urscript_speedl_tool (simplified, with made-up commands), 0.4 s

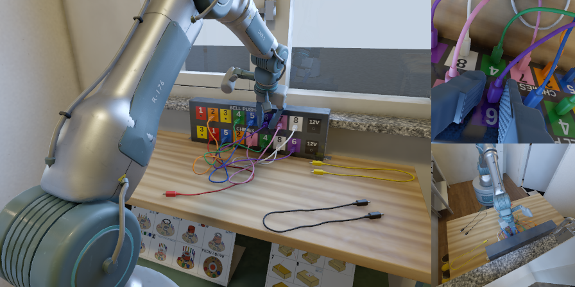R 142 342 934, 1 91 42, -93 -14 34, 21. Base. Camera 460, -1 40 91, 100 3 0

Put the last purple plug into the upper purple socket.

speedl(in_tool([0.025, -0.059, -0.081, -0.13, 0.12, -0.31]), a=5)
rq_move(159)
set_base([-0.001, 0.000, -0.001])
